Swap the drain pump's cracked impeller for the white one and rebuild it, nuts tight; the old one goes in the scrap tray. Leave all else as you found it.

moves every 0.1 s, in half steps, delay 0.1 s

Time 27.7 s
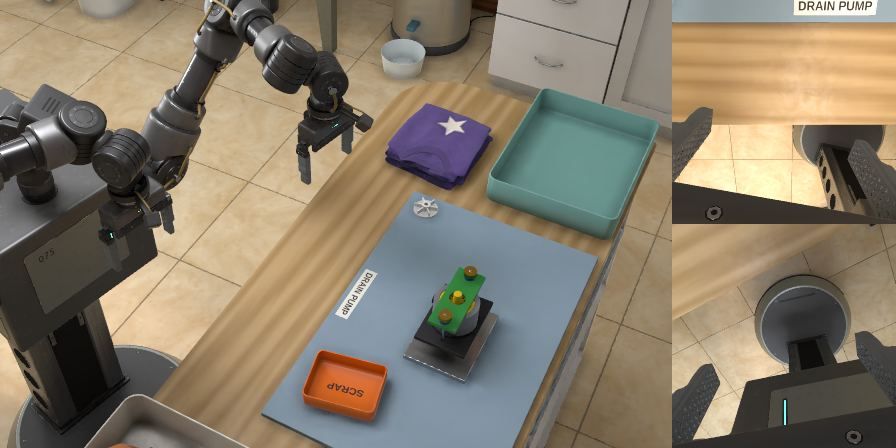C546 R410792516500600500434500425110e348726486 L492797576500600500434500425110e448735622

hold
R500498500 L500498500
R500492500e500492500 L500492500e500492500
R500484500e500484500 L500484500e500484500
R500478500e500476498 L498476500e500476502
R498472500e500470498 L498470500e500470502
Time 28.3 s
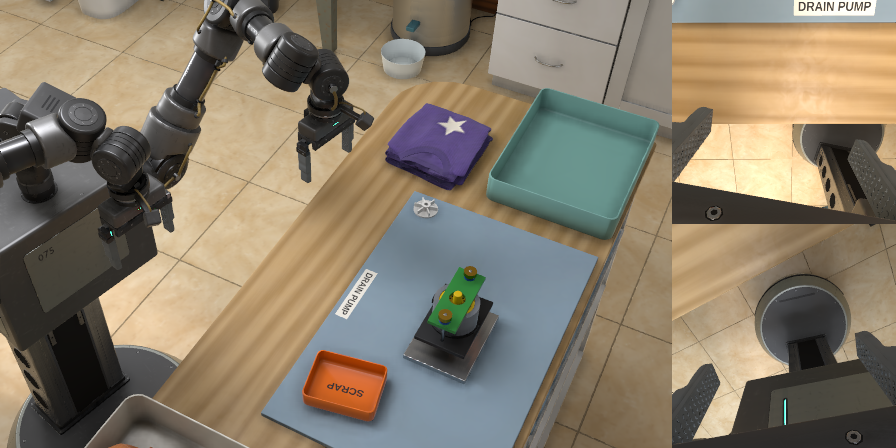C546 R410790516500600500434500425110e348724486 L492796576500600500434500425110e448733622

R498462500e500462498 L500462500e500462500
R500456500e500458500 L500458500e500458498
R500450500e499456504 L500452498e497454497
R500446498e496454509 L500444498e494450493
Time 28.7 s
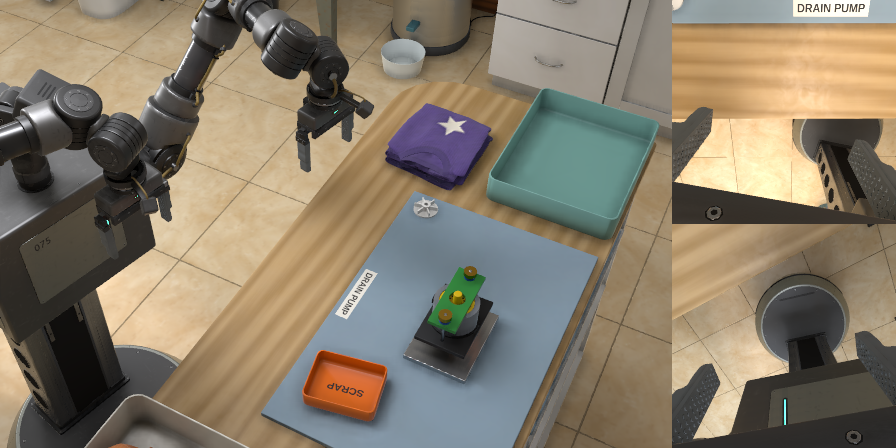C546 R410783516500600500434500425110e348717486 L492788576500600500433500425110e448725622

R500450498e497454505 L500448500e497454497
R500454500e498456502 L498452500e500456500
R500458500e500458500 L500458500e500458500
R500458500e500458500 L500458500e500458500
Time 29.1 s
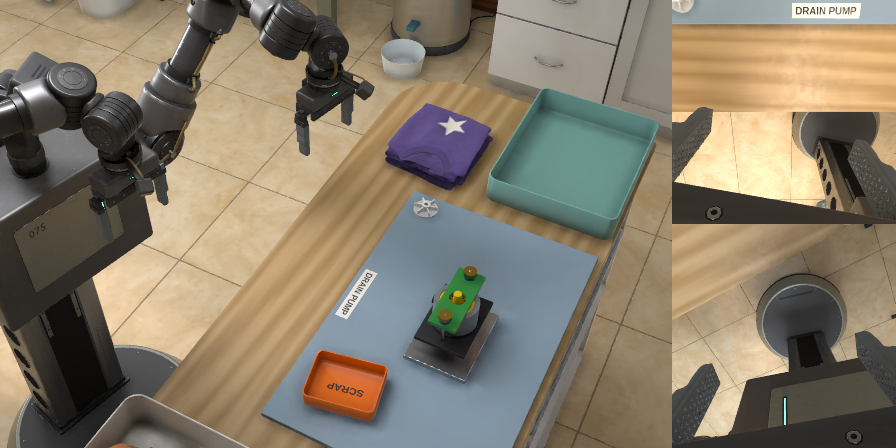C546 R410772515500600500434500425110e347707487 L492777576500600500434500425110e448716621

R500458500e502458498 L500460500e500458502
R498456500e500456498 L500458500e500456502
R498456500e500456500 L500456500e500456500
R500458500e500456500 L500456500e500458500
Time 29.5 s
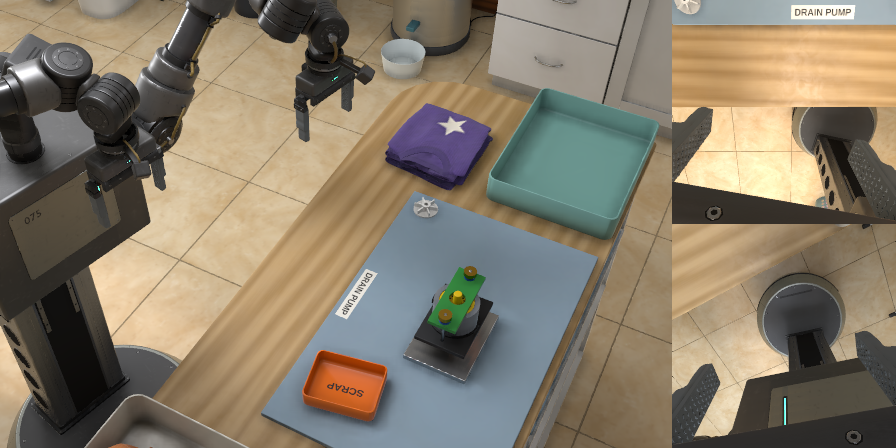C546 R410763516500600500434500425110e347698487 L492769576500600500434500425110e447707621

R500456500e500458500 L500456500e500458500
R500456500e500456500 L500458500e500456500
R500458500e502458498 L498460500e500458502
R500458500e500458500 L498456500e500458500
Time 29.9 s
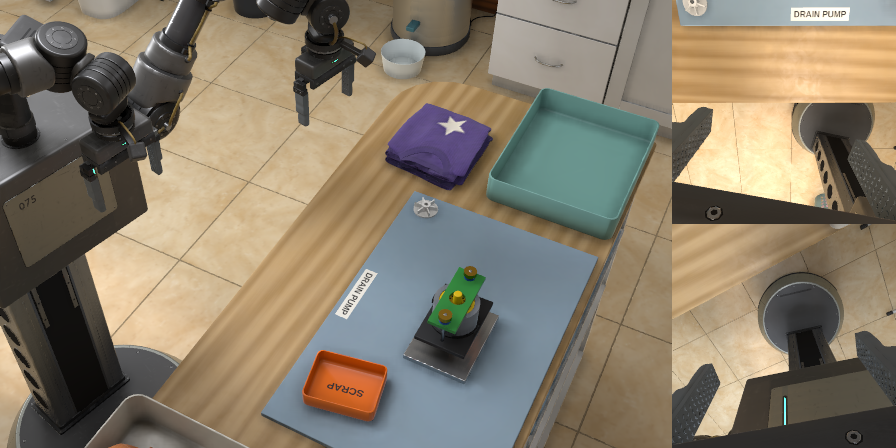C546 R410753516500600500434500425110e347687487 L492759576500600500434500425110e447695621

R500458500e498458500 L500456500e500458498
R500458500e500458500 L500456498e500458498
R500458498e500458498 L500460500e500458500
R500458500e502458498 L500460500e500458502
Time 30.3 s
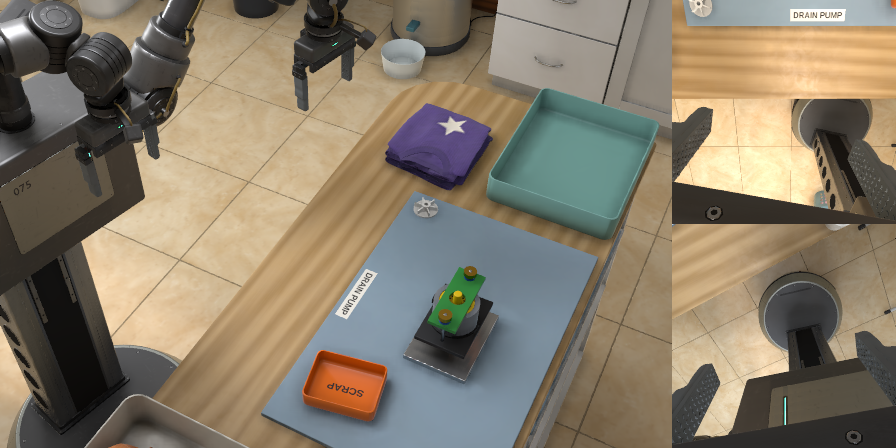C546 R410745516500600500434500425110e347680487 L492751576500600500434500425110e447689621

R498458500e500458500 L500458500e500458500
R498458500e500458500 L500456500e500458500
R500460500e500458498 L498458500e500458502
R500458500e500458500 L498458500e500458502
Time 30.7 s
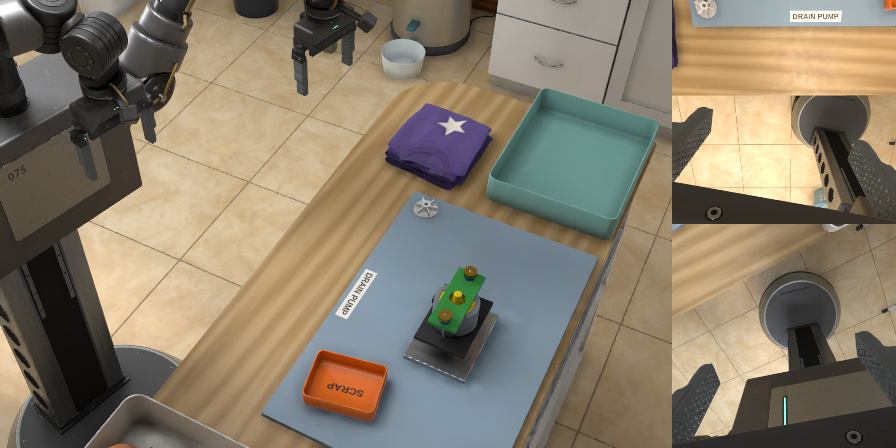C546 R410736516500600500434500425110e347669487 L492741576500600500434500425110e447678621

R500456498e500456500 L500456500e500456498
R500456500e500456500 L500456500e500456498
R500458500e500458500 L500458498e500458500
R500458500e500458500 L500458498e502458500
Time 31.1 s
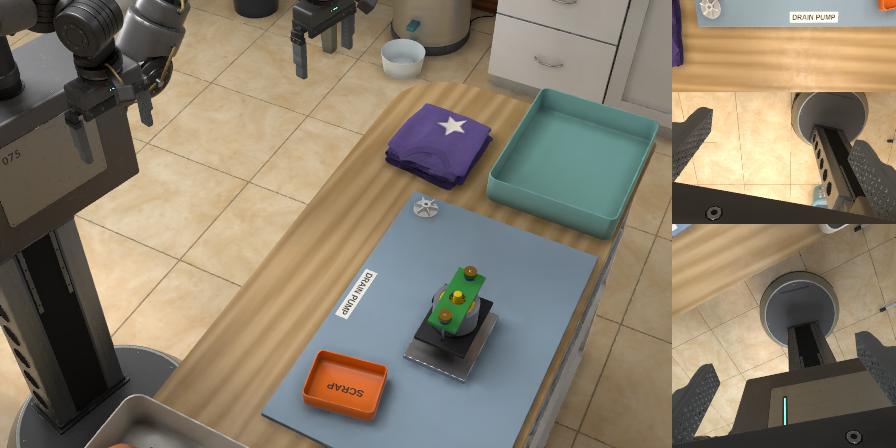C546 R410728516500600500434500425110e347662487 L492733576500600500434500425110e447671621

R500456500e500456500 L500456500e500456500
R498456500e500456498 L500456500e500456502
R498456500e500456498 L498456500e500456502
R500454500e500456500 L498454500e500456500
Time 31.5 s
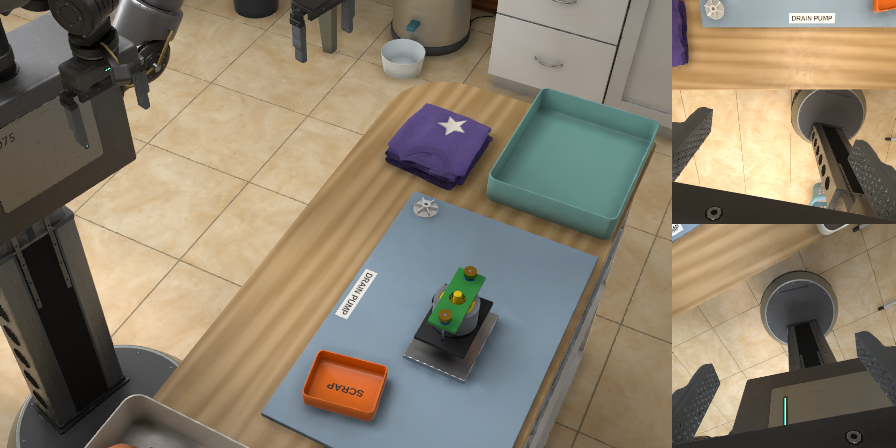C546 R410718516500600500434500425110e347651487 L492723576500600500434500425110e447660621

R500458498e500458500 L500456500e500458500
R500460498e500458498 L500458500e500458500
R500464500e503460495 L500464500e503460503
R500470500e506462490 L500470500e508464509
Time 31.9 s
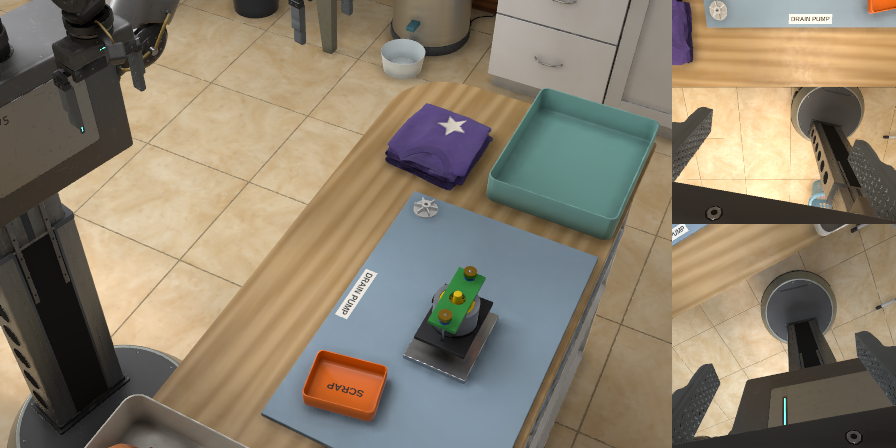C546 R410709515500600500434500425110e347642487 L492714576500600500434500425110e448651622

R498478500e505472493 L500478500e506474507
R500486500e502484498 L500486500e502484502
R500492500
hold
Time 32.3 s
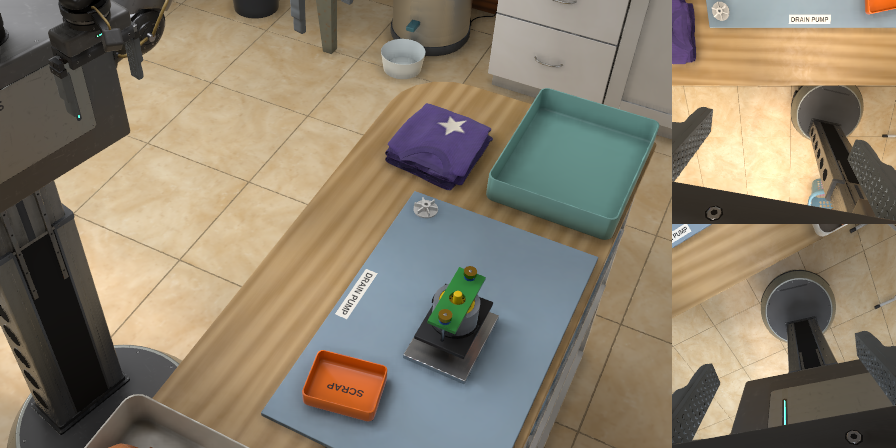C546 R410705516500600500434500425110e348638485 L492710576500600500434500425110e449647623

hold
hold
B503500499
B514500494
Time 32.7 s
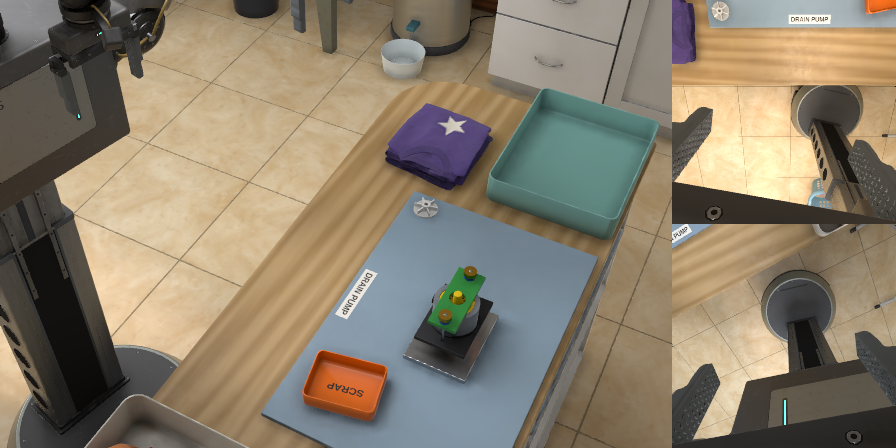C546 R410705516500600500434500425110e348638486 L492710576500600500434500425110e448647622

B530500487
B543499481
B550499478
L514504480 B549499480
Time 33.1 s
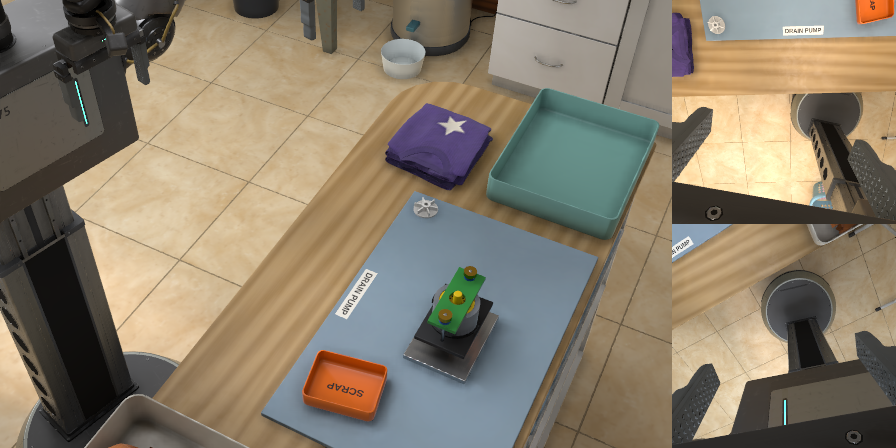C546 R415704508500600499431500428110e354638478 L499709566501600499431500428110e459647611

B543499483
B529500488
hold
hold
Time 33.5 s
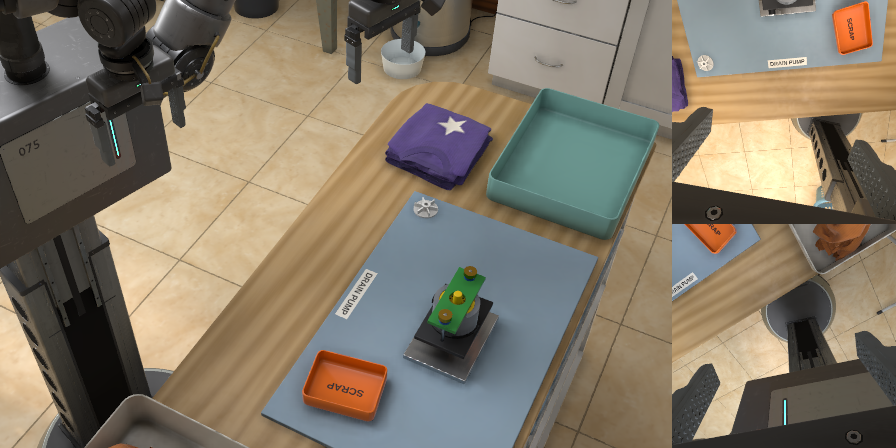C546 R430705486499600501427500431110e363638465 L517711539499600501427500431110e475647592

hold
hold
hold
hold
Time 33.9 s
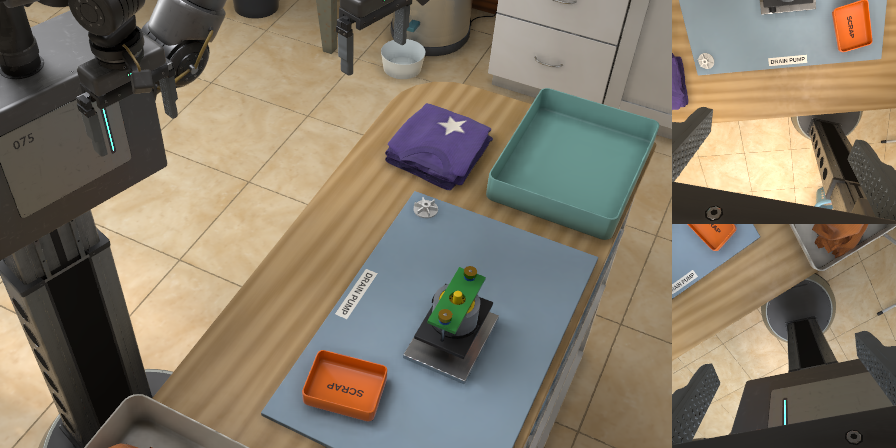C546 R425704492500600500427500431110e362638465 L512709545501600499427500431110e474647593

hold
L500500500
hold
hold
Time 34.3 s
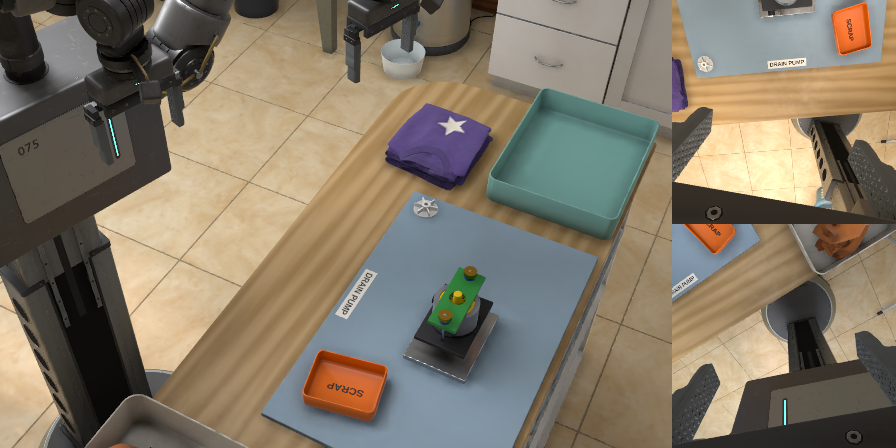C546 R428705488499600501427500431110e363638465 L515710541500600500427500431110e475647592

hold
hold
L508502498
L509502508496504501500
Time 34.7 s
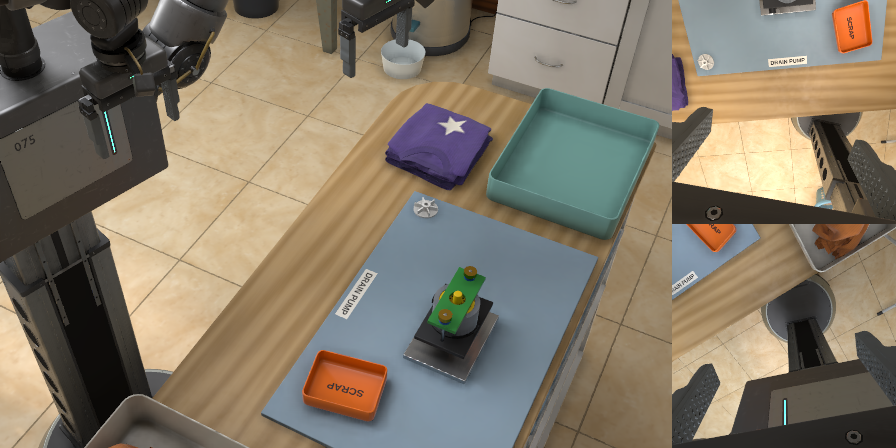C546 R427704490500600500427500431110e362638465 L513710543500600499427500431110e475647593

L509500522494506502500
L511500534492508500500
L515502541488510502500
L520508546485514500500
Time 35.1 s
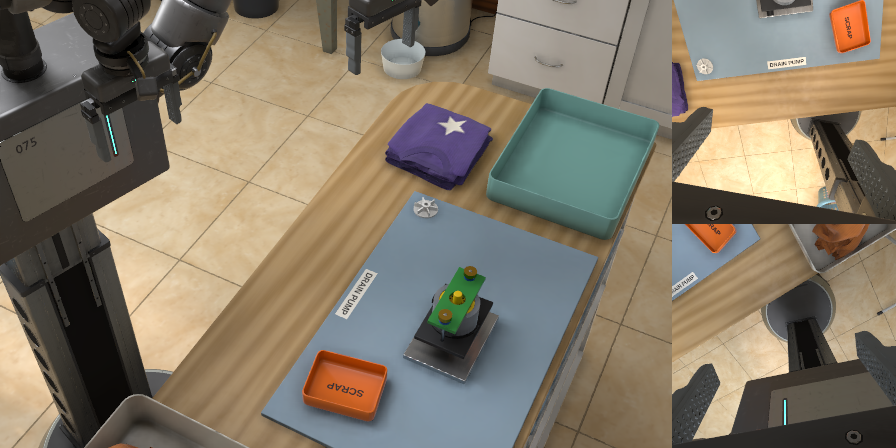C546 R427705489500600500427500431110e362638465 L516710547499600495424496435110e475650600

L525514549484516501500
L529518554482518501500
L528524558479522500500
L526534563477526499500
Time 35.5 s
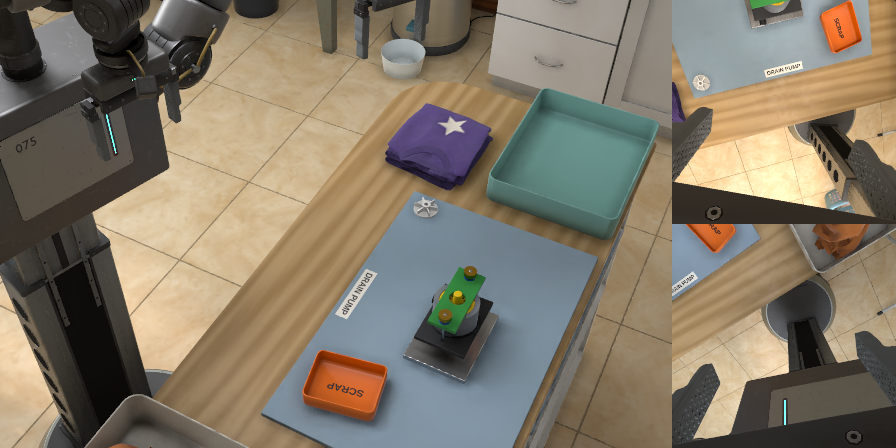C546 R427705489500600500427500431110e363638465 L521713556497599484418489444110e477655610

L523546562475530499500
L523556556472534498500
L523566547472538496500
L521580535469542493500
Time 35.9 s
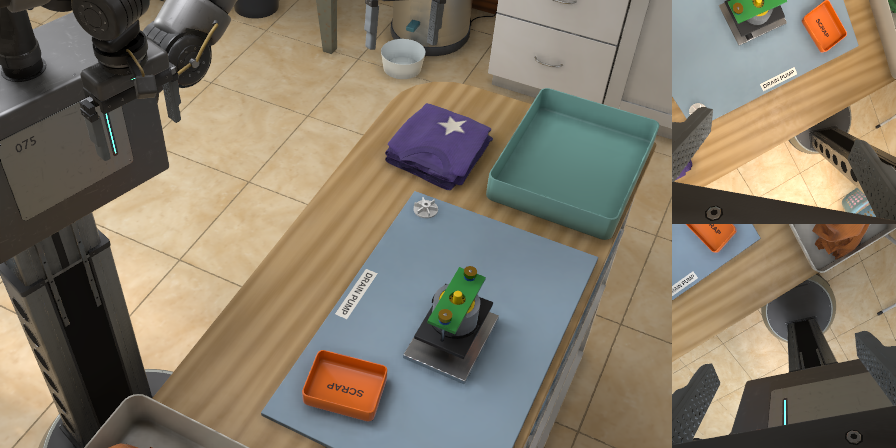C546 R427705490500600500427500431110e363638465 L526721569492594467408481466110e479669626

L517588522466546492500
L514596506465550488500
L512602490466552483500e534612529
L509606474464554480500e538614515
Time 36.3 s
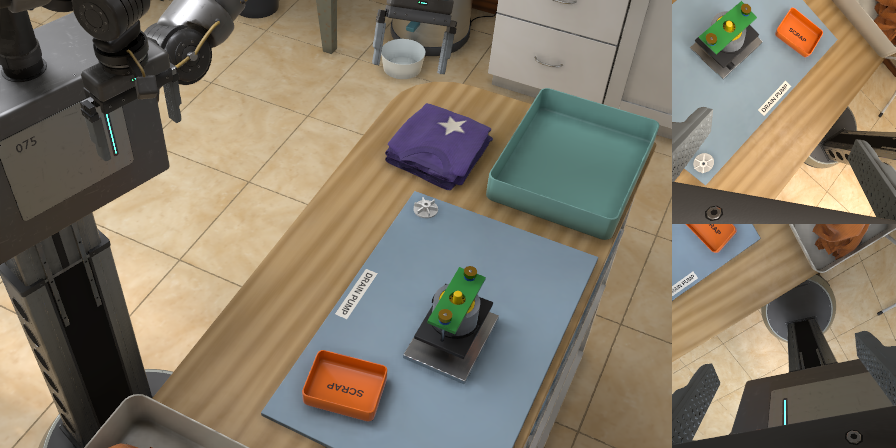C546 R427705490500600500427500431110e363638465 L530742574483583447402484507110e486695639

L507610462466556477500e542610500
L507610454468556472500e542604487
L504608444472558469500e545594476
L501604437472560465500e546584459
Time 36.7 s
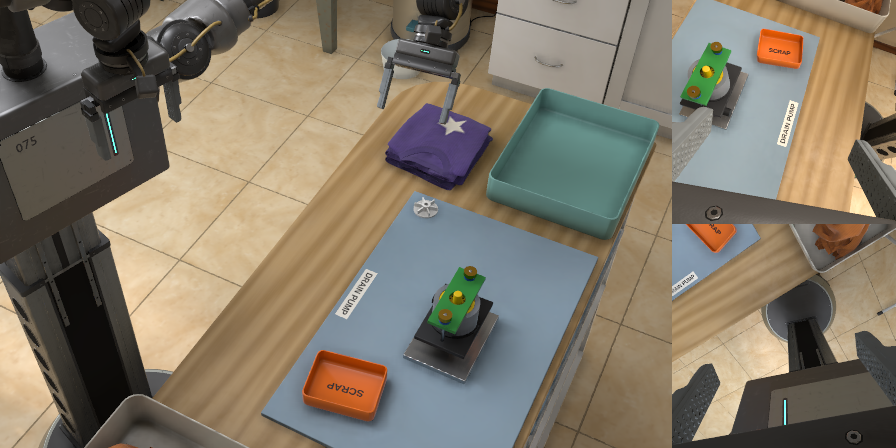C546 R427705490500600500427500431110e363638465 L532762568473573437410503543110e493713638

L495604430474562462500e544576453
L491596423473564460500e544566447
L487592418473566460500e545558434
L486582412474568458500e546546425
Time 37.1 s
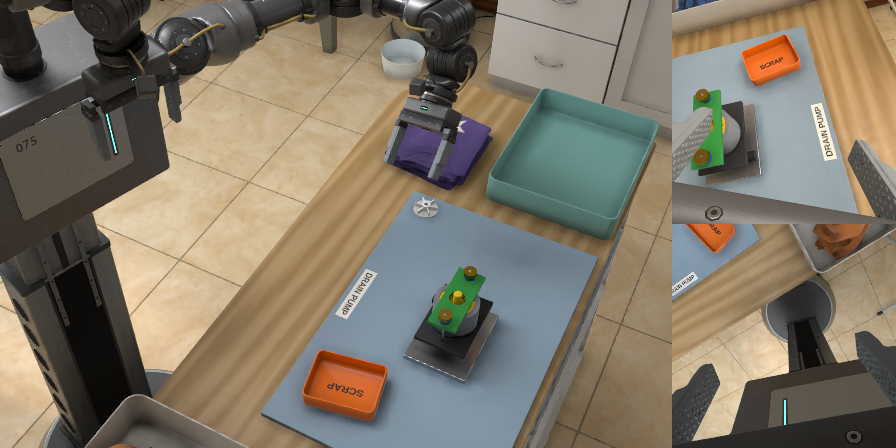C546 R427705490500600500427500431110e363638465 L531784553463569437441535573110e502729628

L481578410474570456500e544540419
L481568412476572455500e540530412
L482560415476574455500e537516409
L484550421477576453500e535504410
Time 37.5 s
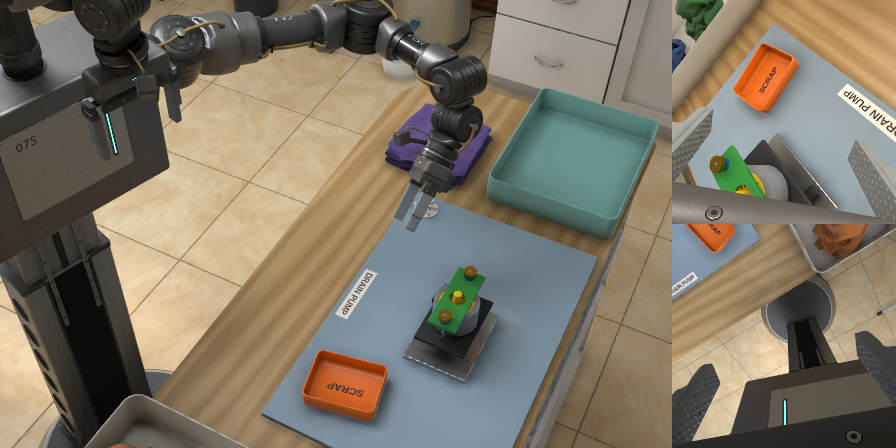C546 R427705489500600500427500431110e363638465 L528800535454570446497560580110e512738611

L488542426479576452500e531496409
L494534433480576454500e524486409
L502528439482576455500e520476408
L508520445484574455500e519470413
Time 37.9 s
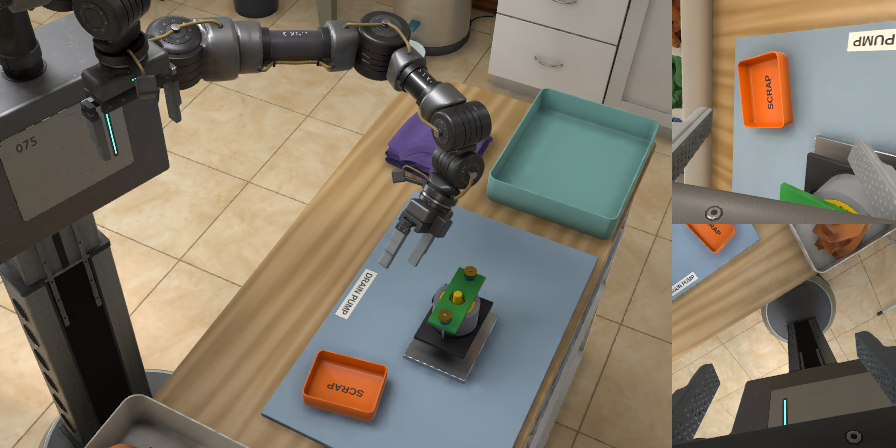C546 R427705489500600500427500431110e363638465 L525810519452578460557562554110e518737592

L514512452488574455500e508464418
L521504460491572457500e509462422
L527496466494570460500e504458425
L533490471495566464500e498456432
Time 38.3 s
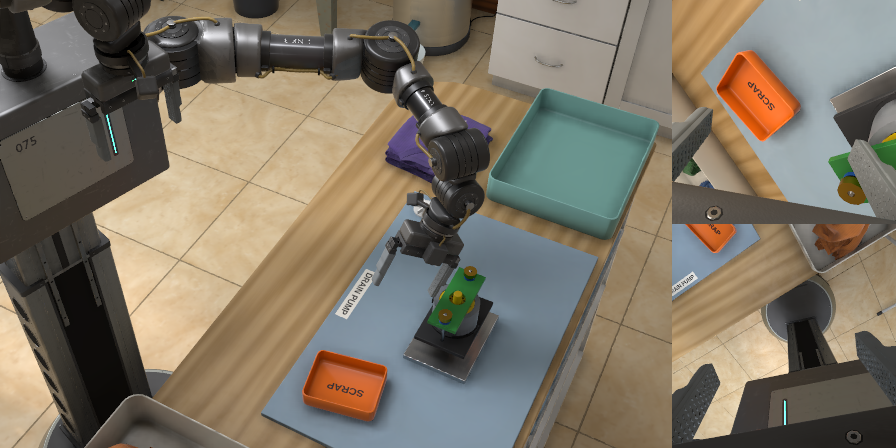C546 R427705489500600500427500431110e363638465 L528813509462589476591541508110e521730574

L539486476498562465500e495452437
L540480479500558466500
L539476484503552470500
L538474486504548474500
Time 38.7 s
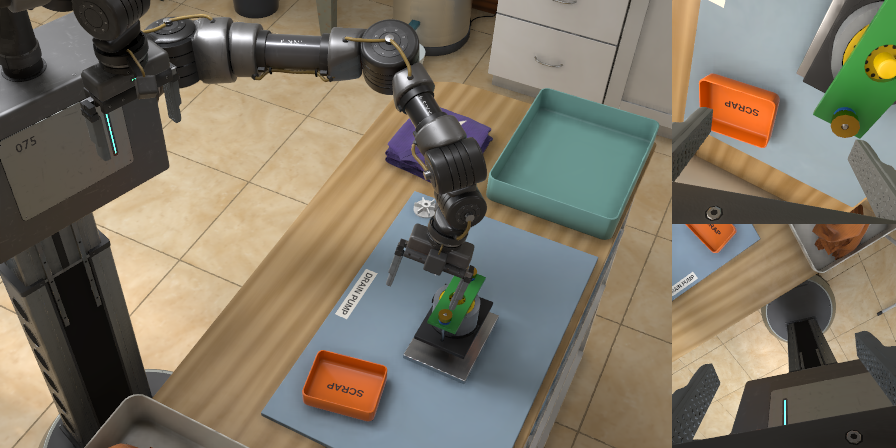C546 R427705489500600500427500431110e363638465 L537810503479597489591515460110e520719558

L537474491506542477500
L532478494504536480500e490466468
L528480496505530484500
L524482497504526486500
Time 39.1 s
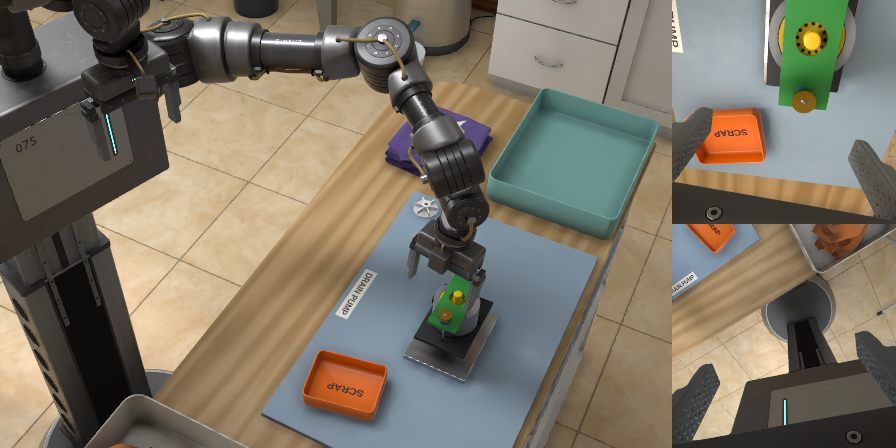C546 R427705489500600500427500431110e363638465 L544805501492600496578504438110e518714553

L518484499503520489500
L515488500504514493500
L508492500503508497500
hold
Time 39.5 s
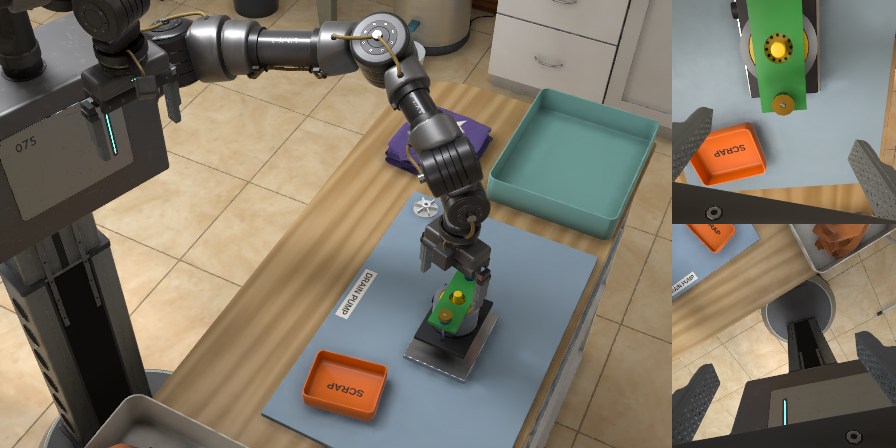C546 R427705489500600500427500431110e363638465 L548802501499600500568500427110e517710550

hold
L498510499499500498460
L496522499499502498460
L494540500500504500460
